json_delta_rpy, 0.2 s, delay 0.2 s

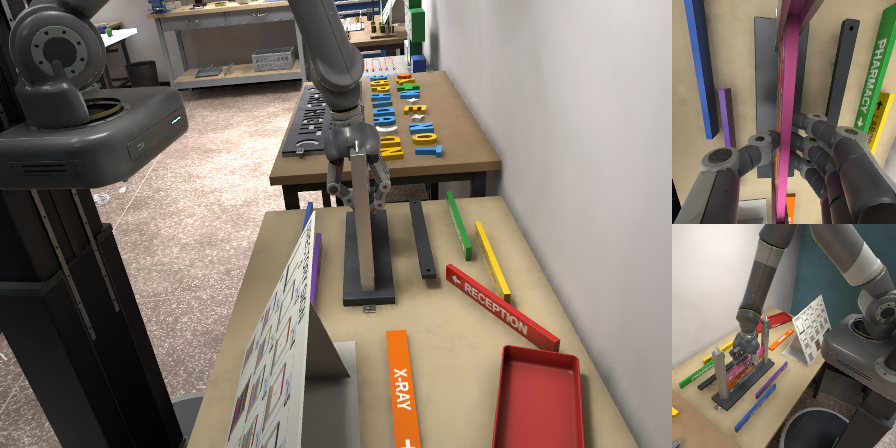R 457 252 133, 11 1 -99, 99 13 11, 6, tips 0 -15 174, 30 14 177, 0 14 177, -30 14 177. Base. Camera 610 -715 623, -19 86 -48, 98 17 -9

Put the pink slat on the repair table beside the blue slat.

{"arm": {"position": {"x": 0.0, "y": 0.2, "z": 52.7}, "grip": 0.00}}
